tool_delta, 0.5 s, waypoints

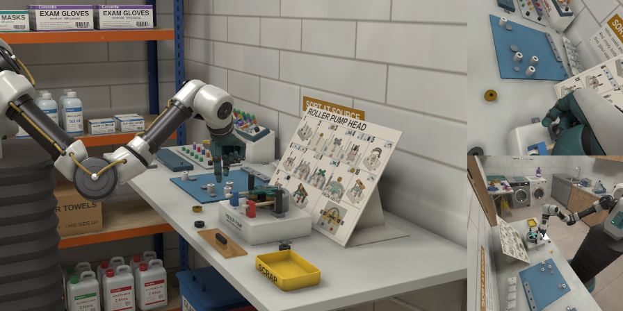R -28 417 1503, -1 100 1, 29 0 96, 25, tips 15 19 124, 15 74 126, 6 43 74, -10 41 66, -22 39 60. Base. Camera 554, 0 24 97, 100 0 0

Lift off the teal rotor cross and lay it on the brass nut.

R394512500500499507501t500500500i500500500m500500500r500500499l500500500 B500500500
